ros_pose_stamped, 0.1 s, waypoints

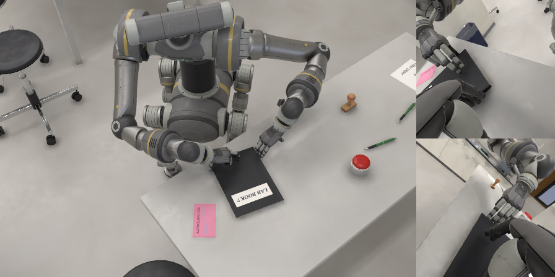R 574 190 22, -9 17 -98, -49 85 20, 81, tips 13 -15 102, 20 89 104, 5 90 105, -9 33 56, -18 33 50. L 475 349 22, -9 15 -98, -50 85 17, 81, tips 13 10 103, 18 -89 104, 3 -87 106, -10 -89 102, -24 -88 86. Camera 1527 326 1405, -60 -12 -79, -15 99 -4
right_pose: {position: {x: 0.5736, y: 0.1905, z: 0.0219}, orientation: {x: 0.258, y: -0.961, z: -0.096, w: 0.023}}
right_gripper: {position: 0.0806}
right_thumb: {thumb_x: 0.0129, thumb_y: -0.0147, thumb_z: 0.1017}
right_index: {index_x: 0.0198, index_y: 0.0889, index_z: 0.1043}
right_middle: {middle_x: 0.0052, middle_y: 0.0896, middle_z: 0.1053}
right_ring: {ring_x: -0.0085, ring_y: 0.0333, ring_z: 0.0556}
right_little: {little_x: -0.0182, little_y: 0.0326, little_z: 0.0504}
left_pose: {position: {x: 0.4747, y: 0.3494, z: 0.0219}, orientation: {x: 0.262, y: -0.961, z: -0.084, w: 0.022}}
left_gripper: {position: 0.0806}
left_thumb: {thumb_x: 0.0126, thumb_y: 0.0103, thumb_z: 0.1033}
left_index: {index_x: 0.0177, index_y: -0.0890, index_z: 0.1043}
left_middle: {middle_x: 0.0034, middle_y: -0.0872, middle_z: 0.1057}
left_ring: {ring_x: -0.0104, ring_y: -0.0895, ring_z: 0.1023}
left_little: {little_x: -0.0236, little_y: -0.0879, little_z: 0.0857}

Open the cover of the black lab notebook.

right_pose: {position: {x: 0.5730, y: 0.1915, z: 0.0502}, orientation: {x: 0.258, y: -0.948, z: -0.179, w: 0.046}}
right_gripper: {position: 0.0762}
right_thumb: {thumb_x: 0.0129, thumb_y: -0.0064, thumb_z: 0.1046}
right_middle: {middle_x: 0.0048, middle_y: 0.0896, middle_z: 0.1053}
right_ring: {ring_x: -0.0086, ring_y: 0.0333, ring_z: 0.0565}
right_little: {little_x: -0.0180, little_y: 0.0326, little_z: 0.0503}
left_pose: {position: {x: 0.4738, y: 0.3499, z: 0.0213}, orientation: {x: 0.263, y: -0.961, z: -0.084, w: 0.020}}
left_middle: {middle_x: 0.0034, middle_y: -0.0922, middle_z: 0.1047}
left_ring: {ring_x: -0.0106, ring_y: -0.0901, ring_z: 0.1021}
